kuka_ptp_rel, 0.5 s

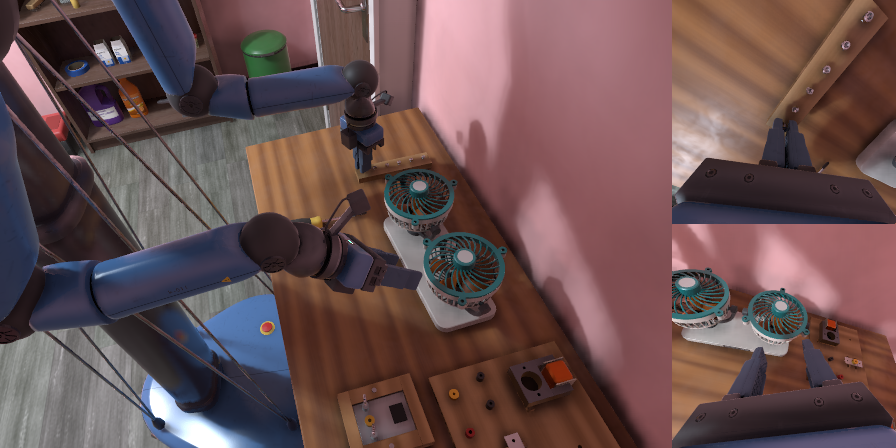R joints -6 -29 126 1 -45 151, 427 -175 184, 78 9 -62, 39 -84 37, 51. L joints 2 -2 93 0 -92 -151, 424 224 41, -1 0 -100, 51 -86 0, 8. Torso joints 794. Base. Camera 335 -557 768, 1 64 -76, 99 -11 -8

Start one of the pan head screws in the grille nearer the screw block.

L: PTP_REL {A1 -3.80, A2 2.92, A3 2.16, A4 0.06, A5 -4.85, A6 42.80}
L: GRIP(0.4)
